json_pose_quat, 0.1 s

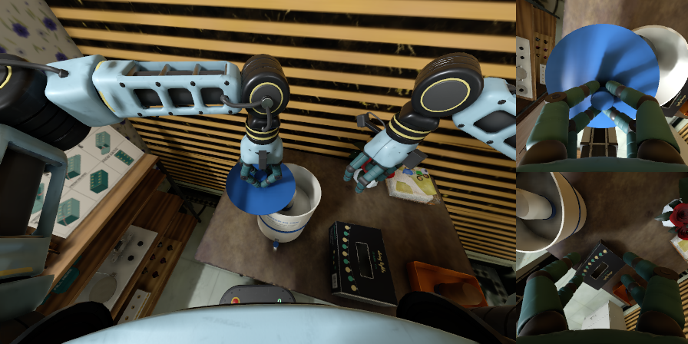R 367 -271 301, 0 1 -100, 44 -90 -1, 57, tips 19 -37 131, 19 36 131, -19 37 131, -19 -37 131. L 375 -16 298, -1 1 -100, 0 -100 -1, 7, tips 18 13 130, 19 -11 130, -19 -7 130, -19 7 130. Base. Camera 129 -4 641, 61 -1 -79, -3 -100 0
{"right": {"position": [0.367, -0.271, 0.301], "rotation": [0.005, -0.975, -0.224, -0.003], "gripper": 0.057, "thumb": [0.019, -0.037, 0.131], "index": [0.019, 0.036, 0.131], "middle": [-0.019, 0.037, 0.131], "ring": [-0.019, -0.037, 0.131]}, "left": {"position": [0.375, -0.016, 0.298], "rotation": [0.005, -1.000, 0.000, 0.004], "gripper": 0.007, "thumb": [0.018, 0.013, 0.130], "index": [0.019, -0.011, 0.130], "middle": [-0.019, -0.007, 0.130], "ring": [-0.019, 0.007, 0.130]}, "base": [0.000, 0.000, 0.000]}

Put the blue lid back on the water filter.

{"right": {"position": [0.359, -0.340, 0.305], "rotation": [-0.001, -0.975, -0.224, 0.001], "gripper": 0.058, "index": [0.019, 0.037, 0.131]}, "left": {"position": [0.379, -0.084, 0.289], "rotation": [-0.001, -1.000, 0.000, 0.000], "gripper": 0.000, "thumb": [0.017, 0.000, 0.125], "index": [0.022, 0.011, 0.118], "middle": [-0.016, 0.003, 0.125], "ring": [-0.015, -0.005, 0.124]}}
